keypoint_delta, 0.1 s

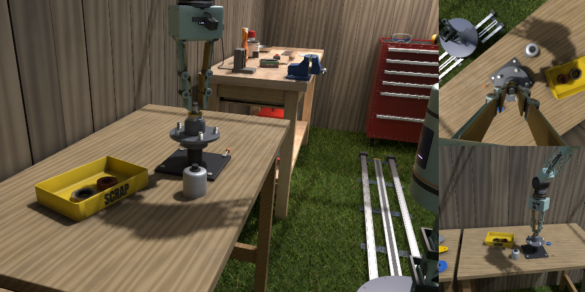R -58 269 1034, 0 100 0, -89 0 -45, 29. Base. Camera 460, 1 36 93, 100 -3 0

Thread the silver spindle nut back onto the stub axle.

R500501500477500481524500521 B500500500
